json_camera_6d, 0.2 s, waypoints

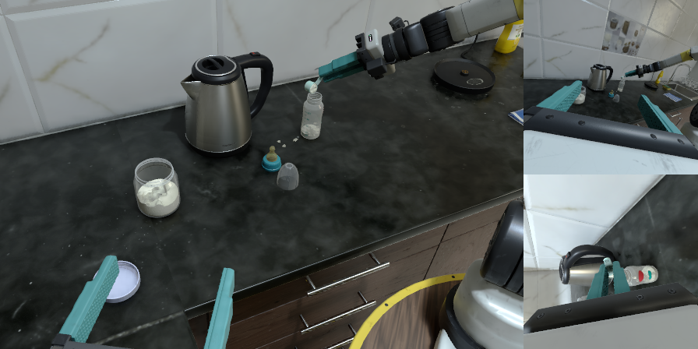R 149 -233 1086, -84 24 49, 55 37 75, 12. L -95 105 473, 12 -58 81, 99 9 -8, 110. Camera 712, 3 -74 -67
{"right": {"position": [0.149, -0.233, 1.086], "rotation": [0.004, -0.898, 0.440, 0.547, 0.371, 0.751], "gripper": 0.012}, "left": {"position": [-0.095, 0.105, 0.473], "rotation": [0.030, -0.813, -0.582, 0.993, 0.091, -0.077], "gripper": 0.110}}

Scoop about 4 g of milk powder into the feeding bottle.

{"right": {"position": [0.151, -0.231, 1.086], "rotation": [-0.034, -0.944, 0.327, 0.428, 0.281, 0.859], "gripper": 0.000}, "left": {"position": [-0.095, 0.105, 0.473], "rotation": [0.030, -0.812, -0.582, 0.993, 0.091, -0.076], "gripper": 0.110}}
